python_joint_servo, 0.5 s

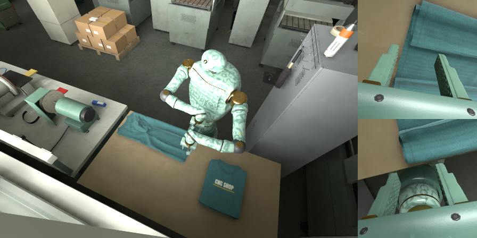R joints 85 -9 -99 103 114 -110 123, 276 93 147, 3 -8 -100, 43 -90 9, 50. L joints 77 44 -83 108 107 -101 -59, 452 176 146, 3 -7 -100, 44 -90 8, 51. Torso joints 365. Base. Camera 877 520 1283, -40 -42 -81, -74 67 2
right.servo_j([1.481, -0.153, -1.724, 1.793, 1.982, -1.925, 2.146])
right.gripper.move(0.050)
left.servo_j([1.343, 0.761, -1.445, 1.878, 1.865, -1.763, -1.038])
left.gripper.move(0.051)
torso.move(0.365)
base.move(0.000, 0.000, 0.000)

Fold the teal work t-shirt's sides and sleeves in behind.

right.servo_j([1.678, -0.197, -1.851, 1.809, 1.998, -1.664, 2.074])
left.servo_j([1.363, 0.770, -1.451, 1.905, 1.861, -1.761, -1.019])
torso.move(0.339)
